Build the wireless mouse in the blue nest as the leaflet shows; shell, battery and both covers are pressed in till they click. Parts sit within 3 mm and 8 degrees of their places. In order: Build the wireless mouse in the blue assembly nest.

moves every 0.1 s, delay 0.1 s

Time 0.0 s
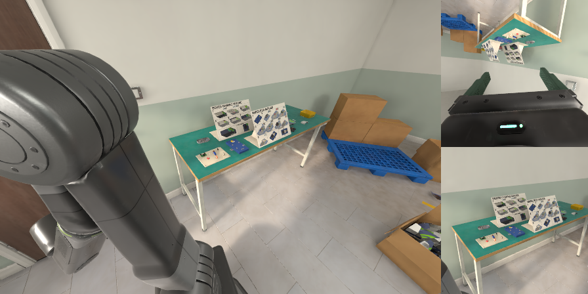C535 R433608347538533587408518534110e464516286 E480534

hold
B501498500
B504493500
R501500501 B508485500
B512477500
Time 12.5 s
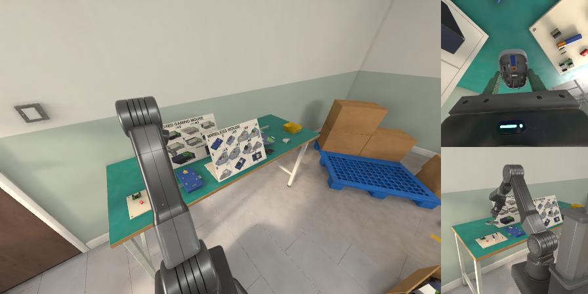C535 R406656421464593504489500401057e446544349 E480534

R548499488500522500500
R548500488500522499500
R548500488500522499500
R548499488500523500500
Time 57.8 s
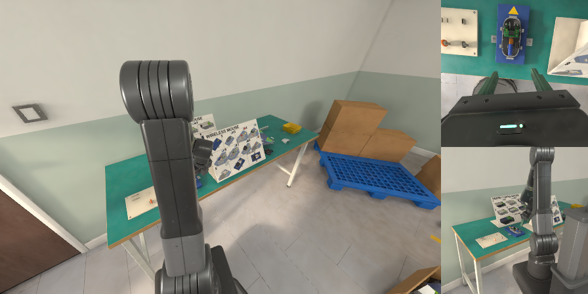C535 R472646391479595524573499568072e477520318 E480534

B505463500
B506457500
B507451500
B508446500
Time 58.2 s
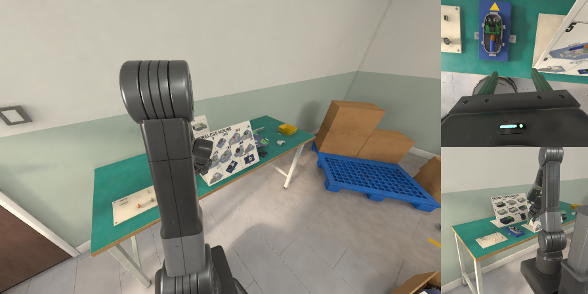C535 R472646391478595524573500568072e477520318 E480534

B508441501
B509437501
B509434500
B509433500
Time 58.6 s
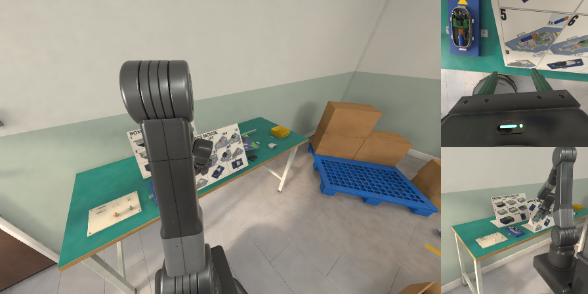C535 R472646391478595524573500568072e477520318 E480534

B510432500
B510431500
B509431500
B509433500
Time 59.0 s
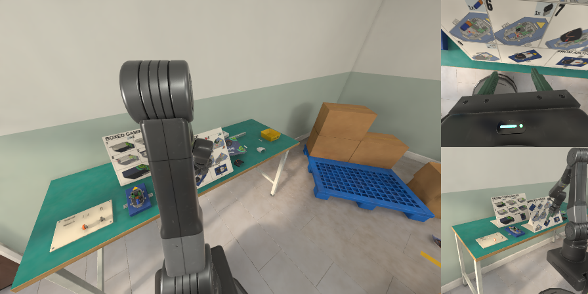C535 R471646391478595524573500568072e477520317 E480534

B509436500
B509439501
B508443501
B507447500
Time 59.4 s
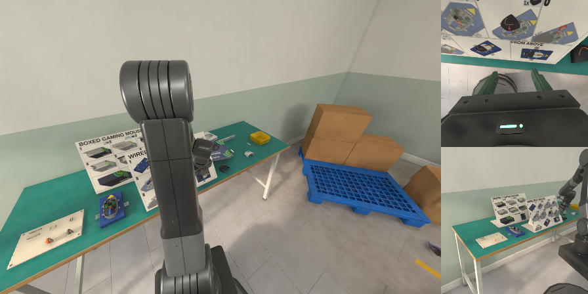C535 R471646391478595523573500568072e476520317 E480534

B506453500
B506459500
B505466500
B504473500
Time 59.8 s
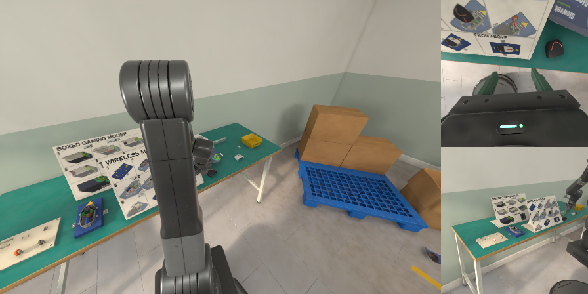C535 R471646391478595523573500568072e476520317 E480534

B503480500
B501487500
hold
hold
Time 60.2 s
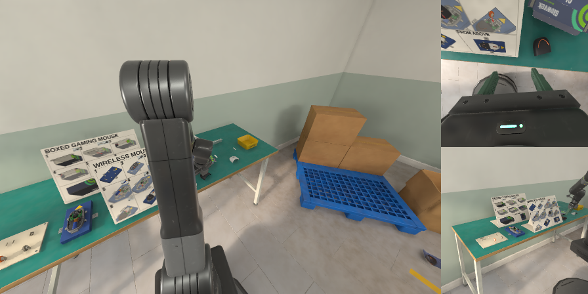C535 R471647391478595523573500568072e476520317 E480534

hold
hold
hold
R504507520500497500500
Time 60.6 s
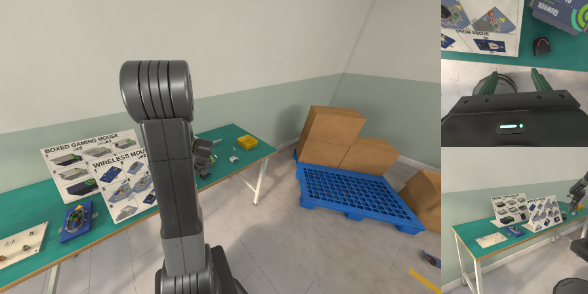C535 R471646391478595524573500568072e477520317 E480534

R508514541501493501500
R510518549500492501500
R510518546500493501500
R508523539501493501500
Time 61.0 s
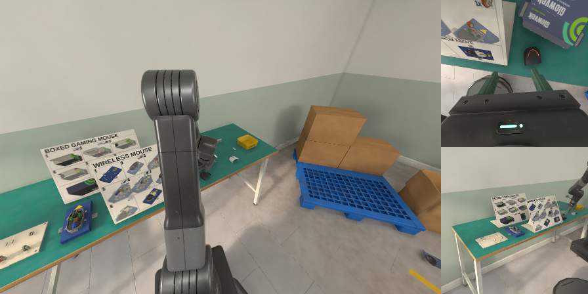C535 R474652406476595522567500574072e478526332 E480534

R506526530501493500500
R503517516501495500500
R500505504
hold
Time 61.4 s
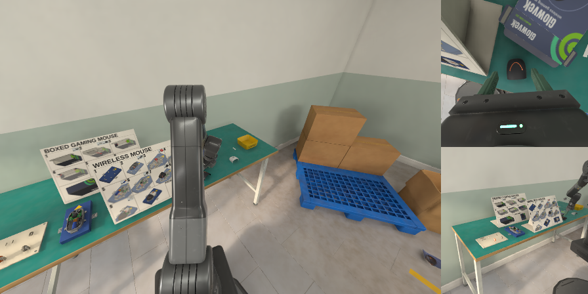C535 R477662419473594519559501580072e479535348 E480534

hold
R500499499
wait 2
R500498498
hold
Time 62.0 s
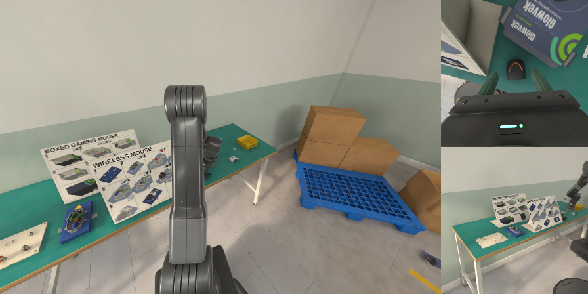C535 R477661419473594520559500580072e480535348 E480534

hold
hold
R500515500500502500500
R501529501500503500500
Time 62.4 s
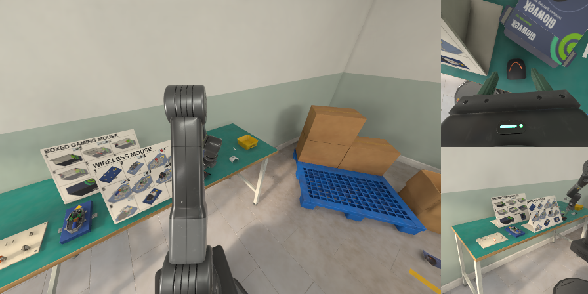C535 R477661419473594520559500580072e480535348 E480534

R501527501
R501517500
R500509498501500500500
R500505498
